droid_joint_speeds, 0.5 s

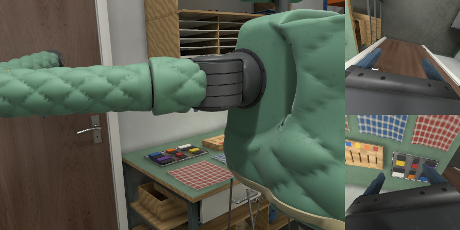R joints 88 53 -87 109 89 -92 32, 743 -256 1078, -1 0 -100, -41 91 0, 101. L joints 91 66 -82 102 92 -99 36, 755 467 1159, 0 0 -100, 0 100 0, 110. Torso joints 737. Base. Camera -430 707 1346, 82 -54 -19, -56 -83 -6

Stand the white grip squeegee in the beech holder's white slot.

[-0.09, 0.00, -0.07, -0.02, -0.11, 0.12, -0.66, 0.08, 0.03, 0.00, -0.05, 0.00, 0.01, 0.02, 0.00, 0.00, 0.003, 0.000, 0.000, 0.000]
